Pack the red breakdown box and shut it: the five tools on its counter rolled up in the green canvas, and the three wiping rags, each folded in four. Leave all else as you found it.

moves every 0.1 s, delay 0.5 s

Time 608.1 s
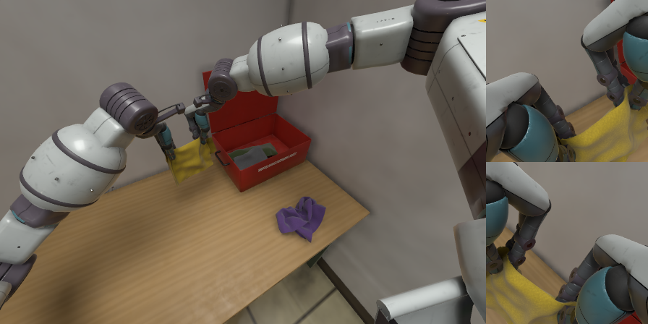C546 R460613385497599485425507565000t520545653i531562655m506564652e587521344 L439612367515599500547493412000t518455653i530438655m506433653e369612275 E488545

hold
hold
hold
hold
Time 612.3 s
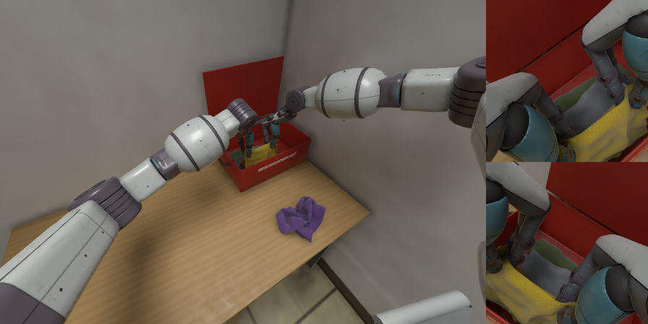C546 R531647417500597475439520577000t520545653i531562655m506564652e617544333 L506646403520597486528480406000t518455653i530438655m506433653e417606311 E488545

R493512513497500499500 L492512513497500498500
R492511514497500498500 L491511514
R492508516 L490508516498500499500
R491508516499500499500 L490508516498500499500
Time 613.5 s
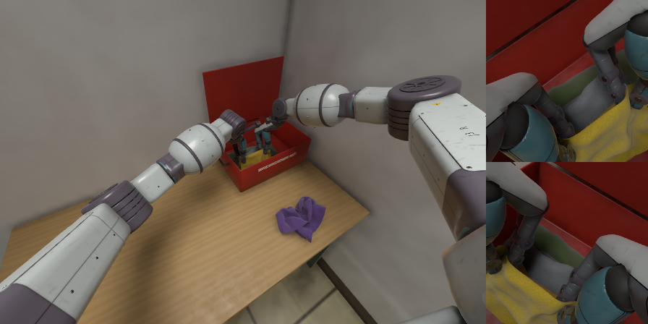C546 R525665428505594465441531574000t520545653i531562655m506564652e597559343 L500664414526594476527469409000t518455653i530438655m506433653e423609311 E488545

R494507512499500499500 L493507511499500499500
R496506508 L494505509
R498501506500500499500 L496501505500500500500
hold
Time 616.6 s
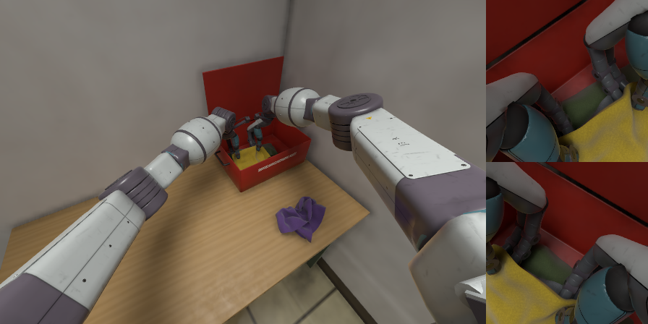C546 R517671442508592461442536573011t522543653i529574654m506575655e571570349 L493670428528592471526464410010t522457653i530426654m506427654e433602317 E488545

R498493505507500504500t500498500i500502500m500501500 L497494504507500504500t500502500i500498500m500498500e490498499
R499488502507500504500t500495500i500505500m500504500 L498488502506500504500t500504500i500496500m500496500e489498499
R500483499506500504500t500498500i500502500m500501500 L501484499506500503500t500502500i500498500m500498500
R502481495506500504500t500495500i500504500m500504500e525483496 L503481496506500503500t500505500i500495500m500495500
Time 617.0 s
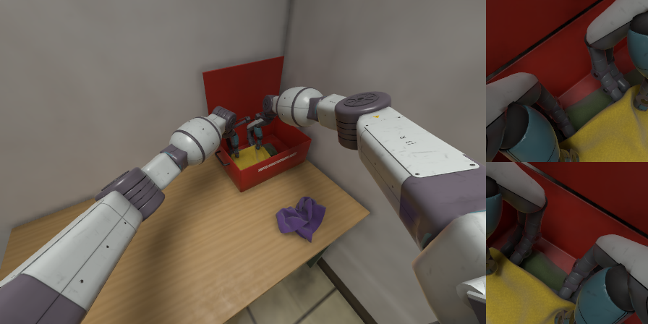C546 R516669444505594466441530575019t521539653i530577654m506580655e575569348 L491668430525594477527470408018t521461653i530423654m506423654e430603316 E488545

R502480495506500504500t500498500i500501500m500502500e524483495 L503480496506500503500t500502500i500498500m500498500
R503479496506500503500t500495500i500504500m500505500e523483494 L502480496506501503500t500505500i500496500m500496500
R502484495505500503500t500494500i500506500m500506500e521489495 L503484496505501503500t501506500i500495500m500495500
R501490498e514493497 L501490497
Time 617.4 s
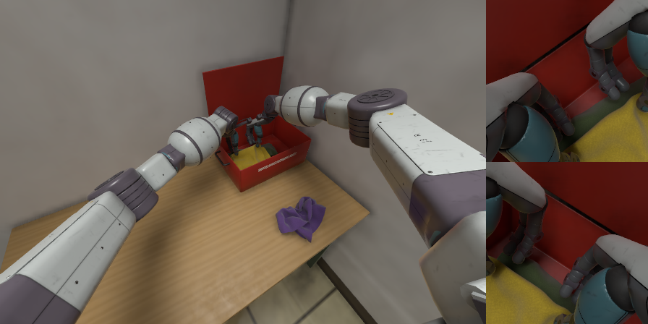C546 R515666446500597475439520577026t521535653i530581654m506582655e582566347 L490665432520597486528481406026t521465653i530419654m506418654e427602315 E488545

Re506497499
Lt500501500
hold
R500498500
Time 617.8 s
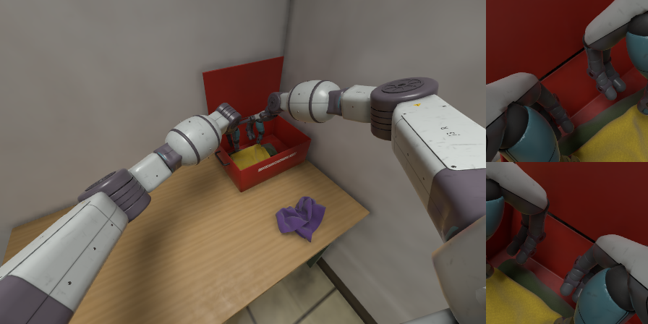C546 R516658445496599484439510578034t521531653i530585654m506585655e591559345 L491657431516599495529490405034t521469653i530414654m506414654e422602315 E488545

hold
R501501499t500501500i500499500m500499500 Lt500499500m500501500
R504502499 L502501499500499500500t500497500
R507503499500501498500t500502500m500498500 L503502498t500493499i500504499m500502499
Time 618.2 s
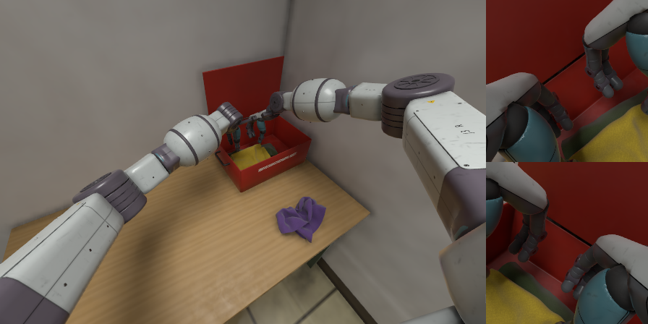C546 R516656443495599486439507579044t521526653i530590654m506590655e595557344 L491655430514599497528493404044t522474653i530410654m506410654e420602314 E488545

R510504497501501497500i500501500m500499500 L504503496500499501500t500498500i500502500m500502500
R512504496501502497500t501506499i500497500m500498499 L505503495t500497500
R515506494501502496500t500501500i500500501m500498500 L505504494500499501500t501489498i500506499m500504499
R515507494500502496500t500503500i500496500m500496500 L505505494t500499500i500501500m500502500
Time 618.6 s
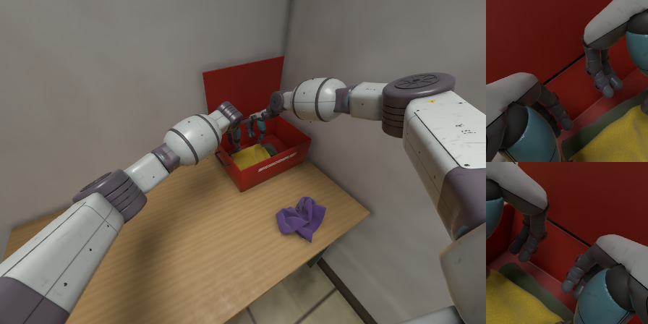C546 R516655444494599486439507579044t521526653i530590654m506590655e595557344 L491654430514599497528493404044t522474653i530410654m506410654e420602314 E488545

R514506495500502496500t500501500i500499500m500499500 L505504494499499501500t499501501i500502501m500503501
R514506496500502496500t501509499i500494499m500498499e503491498 L505504495499499501500t499500500i500500501m500500501
R514506495501502496500t500499500i500499500m500499500 L506504495t501488498i500507499m500504499
R514506495501502496500t500501500i500496500m500496500 L505504494500499501500t500499500i500501500m500503499
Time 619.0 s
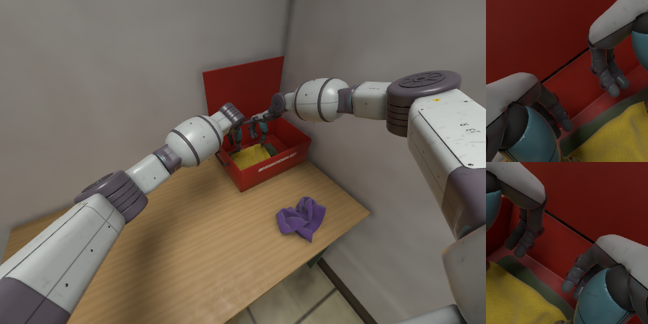C546 R520657442497599487440509580040t521529653i530589654m506589654e597556343 L493655428514599497530493405037t522470653i530412654m506412654e421603314 E488545

R515507494500502496500t499501501i500496501 L505505493t500501501i500503500m500504500
R515506495500502496500i500496500m500496500 L505505494499499502500t499500500i500502500m500501500
R514505496500502496500t500503500i500496500m500496500 L505503495t501488497i500509498m500504499
R514506496500502496500t500505499i500495499m500498500e507502497 L506504495t500500501i500501500m500502500
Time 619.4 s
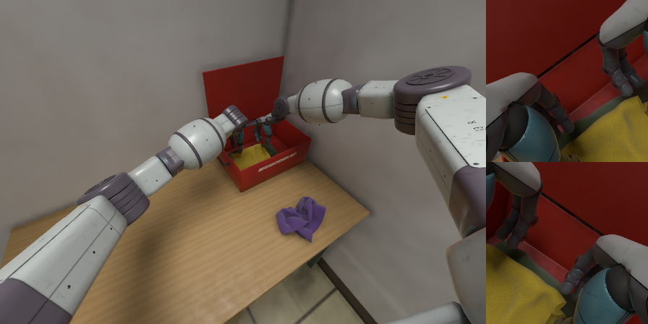C546 R526659440502599488443511581033t522532653i530586654m506586654e599553342 L495657426512599497531493405031t521467653i530415655m506415655e422604314 E488545

R514507495500502495500t501513497i500490498m500496499e508504496 L506505494500499501500t500501502i500502501m500504501
R514506495500502496500t500501500i500498500m500498500e507501497 L505504494t499503502m500503501
R512504496501502497500t500499500m500500501 L505502496500499501500t500501500i500501500m500501500
R510503497500502497500t500503499i500497499m500498499 L502502497t501492498i500504499m500503499
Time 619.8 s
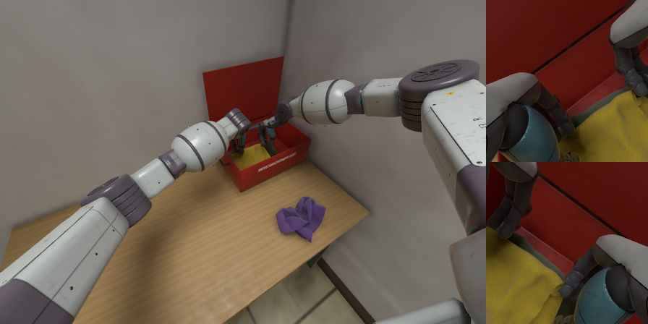C546 R532662439507599488446514583026t521535653i530581655m506582654e601551342 L497659424511599496532493406023t522463653i530419654m506419654e423605313 E488545

Rt500498501i500501500m500499500 Lt500499500i500501500m500501500
R501500500t500498501i500500501 L500501499t500497500i500501500m500501500
Rt500505499i500497499m500498500 Lt500493498i500504499m500502499
Rt500499500i500501500m500501500 Lt500502500i500500501m500501500
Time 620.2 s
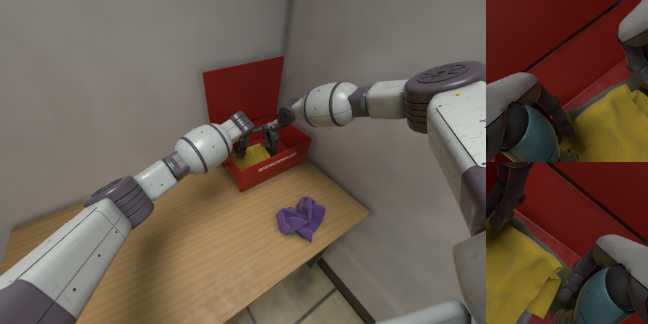C546 R538664436513598488449517585012t522543652i530573654m506577654e604551340 L499660421510599496533493406017t521461653i530423655m506423655e424606313 E488545

Rt500499501m500500501 Li500499501m500500501
R499501499500499500500 L501500501m500499501
R499503498500498500500 L502500504
R498505497500496501500 L504500507500501499500t500500501m500501500
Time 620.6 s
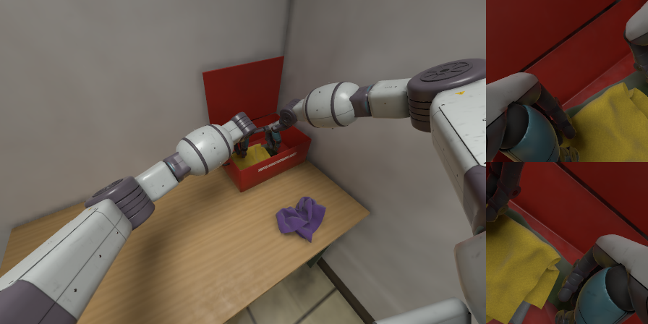C546 R541665436515598488451518586015t522540653i530575654m506577654e605550340 L499661421509600496534493406012t522458653i530425654m506424654e424607313 E488545

R498506496500495501500 L506501510500502499500i500501500
R498508495500494501500 L506502512500502499500i500502500
R497509494500494501500 L506502512500502499500t500499500i500501500
R498510495500495501500 L506503511500502498500t500499500i500501500m500501500e510494505
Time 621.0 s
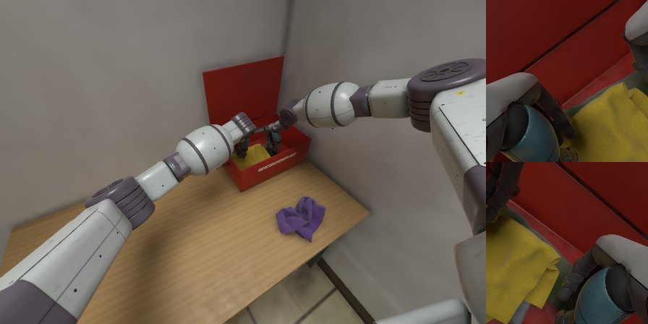C546 R540665436515598488451518585016t522540653i530576654m506577655e605550340 L500661421509600496534493406013t522459653i530425655m506425655e424607313 E488545

R498510495500495501500 L506504511500502498500e510494505
R499512495 L505506510500502499500t500499500
R500514495499498500500 L505509508
R500513496 L504511506499501500500t500499500i500501500m500501500
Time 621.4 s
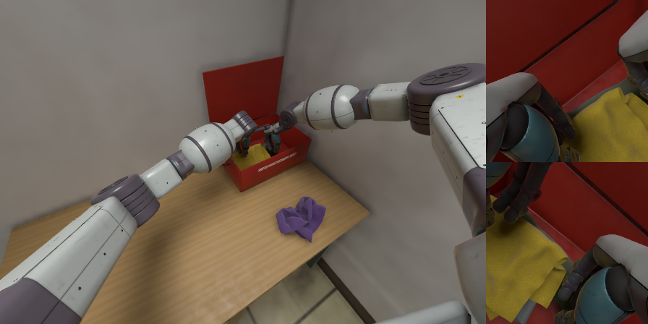C546 R540668434515598489445517582016t522540653i530576654m506576655e605552340 L502662424510599495532492406012t522459654i530426655m506426655e428606314 E488545

R500511497 L503511505
R500510497 L502512503500501499500
R501510498 L501514502
R501508499 L500512502500501500500
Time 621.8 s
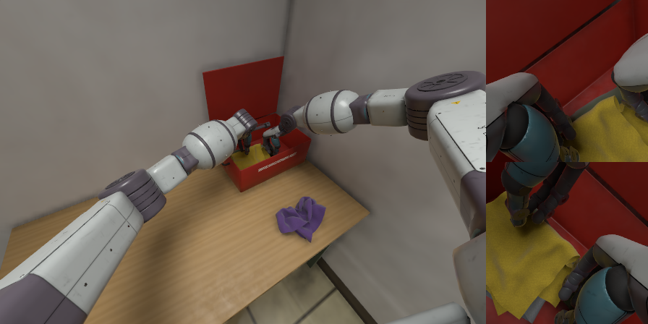C546 R539672432515598490440517578016t522540653i530576654m506576655e606556339 L504663429512599494529491405010t522458654i530427655m506427655e433603316 E488545

R500507499 L501510501
R500505499 L501506501
R500503499 L501503500
hold
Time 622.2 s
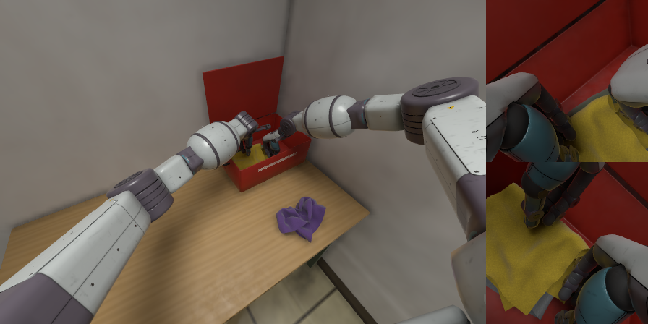C546 R539677431515598489439518578016t522540653i530576654m506576655e605558339 L506668431512599493528490404009t522457654i530428655m506427655e437604316 E488545

hold
hold
hold
hold
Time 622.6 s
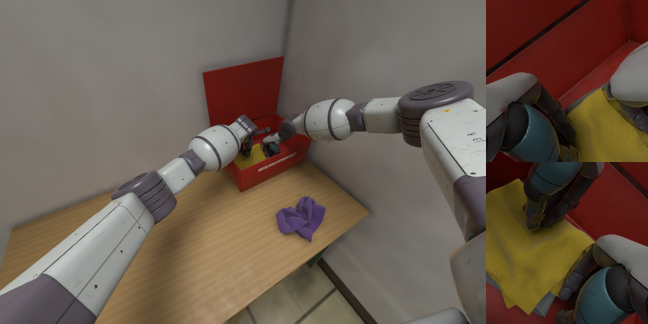C546 R539680430515598489439517578016t522540653i530576654m506576655e605560339 L506672431512599493527490404009t522457654i530428655m506428655e439605316 E488545

hold
R499499500
Re498496501
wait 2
L500501500
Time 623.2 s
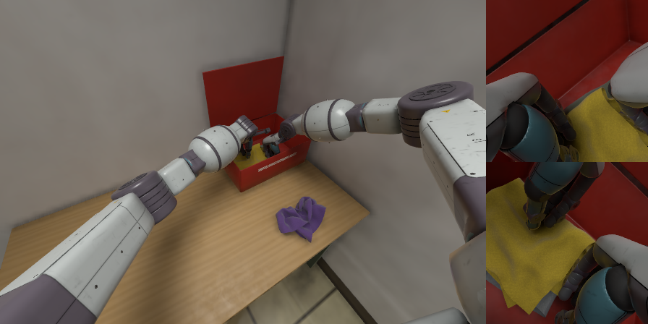C546 R539680430515598489439517578016t522540653i530576654m506576655e605560339 L506672431512599493527490404009t522457654i530428655m506428655e439605316 E488545

hold
hold
hold
hold
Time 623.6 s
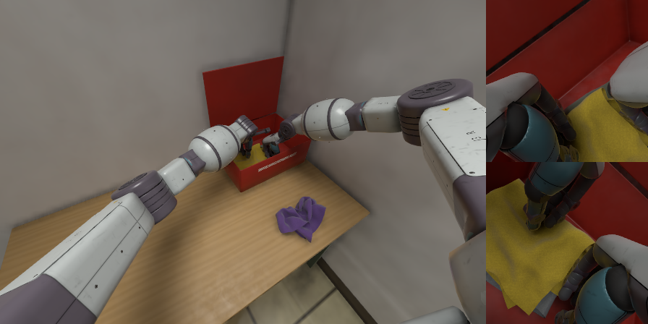C546 R539679430515598489439517578016t522540653i530576654m506576655e605559340 L506672431512599493527490404009t522457654i530428655m506428655e439605316 E488545

hold
R499501500
R497502501 L500501500
R495503500
R494504500 L500502500
R496506499
R499507498
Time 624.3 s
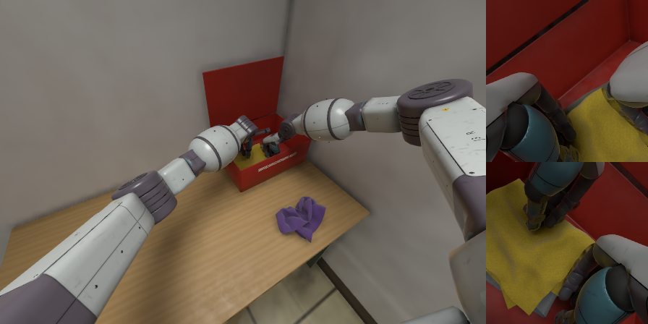C546 R539680430515598489439517578016t522540653i530576654m506576655e605559340 L506672431512599493527490404009t522457654i530428655m506428655e439605316 E488545

R501506498
R501504499
Ri500501501
hold
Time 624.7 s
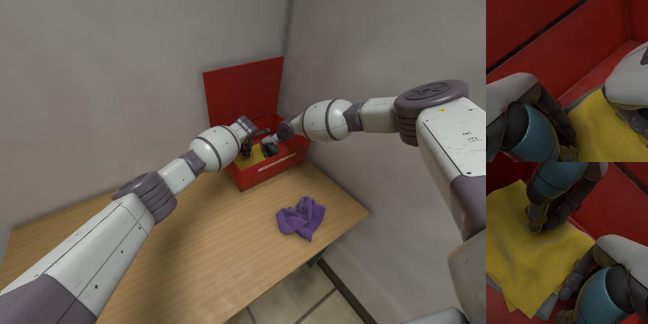C546 R537681430515598489439517578016t522540653i530576654m506576655e603560340 L506673431512599493527490404008t522457654i530428655m506428655e439605316 E488545

R500500500
hold
hold
R500502501 L500501500
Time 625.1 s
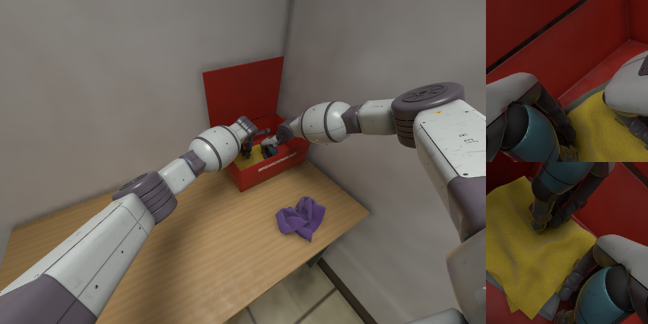C546 R537683430515598489439517578016t522540653i530576654m506576655e603561340 L506673431512599493527490404008t522457654i530428655m506428655e439605316 E488545

R500503501
R500504502 L500502500
R500503502 L500502500
Ri500500499
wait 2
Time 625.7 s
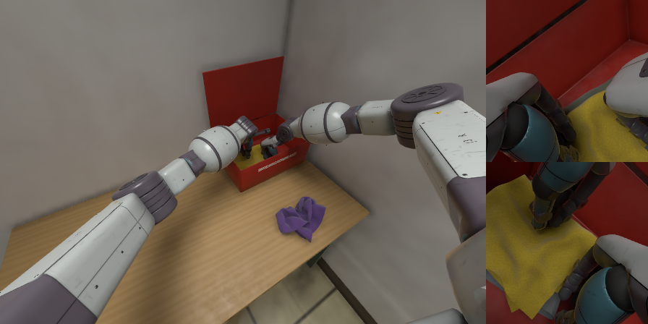C546 R537683430515598489439517578016t522540653i530576655m506576655e603562340 L506673431512599493527490404008t522457654i530428655m506428655e439605316 E488545

hold
hold
Ri500501501 L500501501
R500501500 L500502501
L500503500e498497502
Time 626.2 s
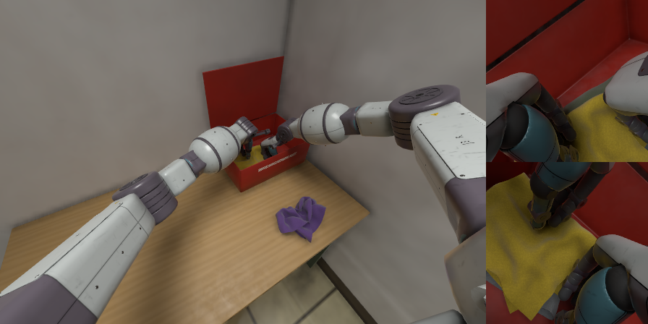C546 R537684430515598489439517578016t522540653i530576654m506576655e602563340 L506674431512599493527490404008t522457654i530428655m506428655e439605316 E488545

L500504500e497495503
R501501498 Le496493504
R502501497 L500501501
R503501495 L499501500
R503501495
R503500495
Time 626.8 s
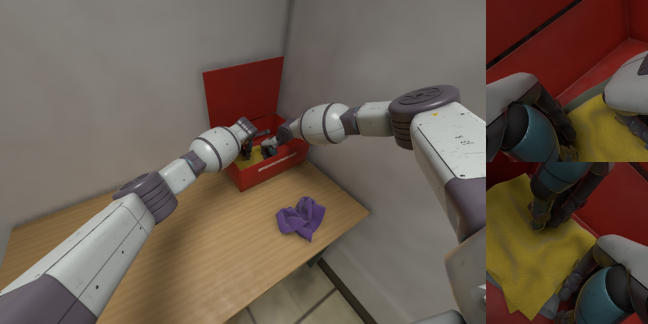C546 R537684430515598489439517578016t522540653i530576655m506576655e602563340 L506674431512599493527490404008t522457654i530428655m506428655e439605316 E488545

R502500495
R502500496
R501500497
R501500498
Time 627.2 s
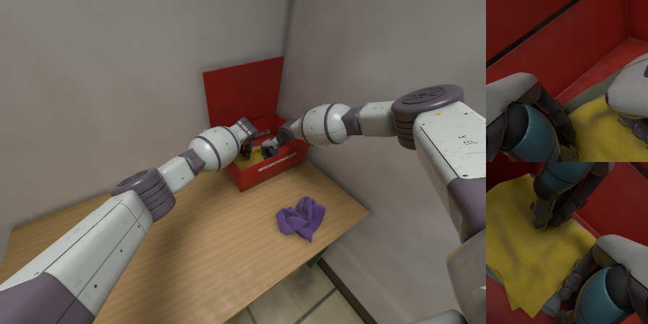C546 R538685428515598489439517578016t522540653i530576655m506576655e603562340 L506675431512599493527490404008t522457654i530428655m506428655e438603317 E488545

hold
hold
hold
hold
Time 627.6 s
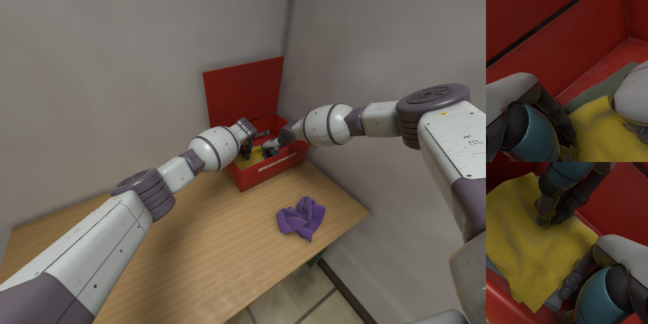C546 R539685427515598490439517578016t522540653i530577655m506576655e605561339 L506675431512599493527490404008t522457654i530428655m506428655e438603317 E488545

hold
R500498501i500499500 L500501500
R500496501 L500502500
R499493503499500499500e497494502 L500503500
R498493504e494494503 L500503500
R496493506498500498500 Lm500499500
R495496506498500498500
R494498507498500498500 Lm500499500
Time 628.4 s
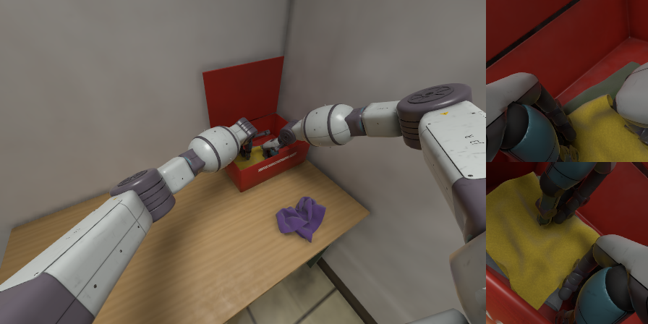C546 R539684426515598489439517578016t522540653i530577655m506576655e605561339 L506675431512599493527490404008t522457654i530428655m506428655e438603317 E488545

R495500507498500498500
R495501507498500499500
R495504505498500499500 Li500500499
R498506503
